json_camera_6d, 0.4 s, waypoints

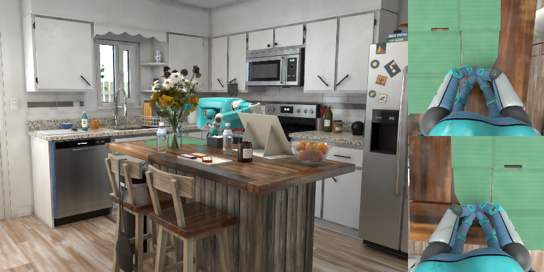R -217 2 3240, 30 92 -23, -95 31 2, 0, tips 0 -7 123, 8 0 123, 0 6 122, -7 0 122. L 49 39 2949, -33 83 46, 11 -44 89, 0, tips 0 7 123, 8 0 122, 0 -6 122, -8 0 122. Base. Camera 1340, 0 -99 -12
{"right": {"position": [-0.217, 0.002, 3.240], "rotation": [-0.090, -0.215, -0.973, -0.949, 0.314, 0.019], "gripper": 0.000, "thumb": [0.000, -0.007, 0.123], "index": [0.008, 0.000, 0.123], "middle": [0.000, 0.006, 0.122], "ring": [-0.007, 0.000, 0.122]}, "left": {"position": [0.049, 0.039, 2.949], "rotation": [-0.937, -0.345, -0.051, 0.115, -0.444, 0.889], "gripper": 0.000, "thumb": [0.000, 0.007, 0.123], "index": [0.008, 0.000, 0.122], "middle": [0.000, -0.006, 0.122], "ring": [-0.008, 0.000, 0.122]}, "base": [0.000, 0.000, 0.000]}

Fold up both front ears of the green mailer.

{"right": {"position": [-0.211, 0.005, 3.233], "rotation": [-0.091, -0.212, -0.973, -0.949, 0.315, 0.020], "gripper": 0.000, "thumb": [0.000, -0.005, 0.121], "index": [0.003, 0.000, 0.120], "middle": [0.000, 0.003, 0.120], "ring": [-0.004, 0.000, 0.120]}, "left": {"position": [0.043, 0.040, 2.956], "rotation": [-0.938, -0.342, -0.051, 0.115, -0.446, 0.888], "gripper": 0.000, "thumb": [0.000, 0.003, 0.121], "index": [0.004, 0.000, 0.120], "middle": [0.000, -0.002, 0.120], "ring": [-0.005, 0.000, 0.120]}, "base": [0.000, 0.000, 0.000]}
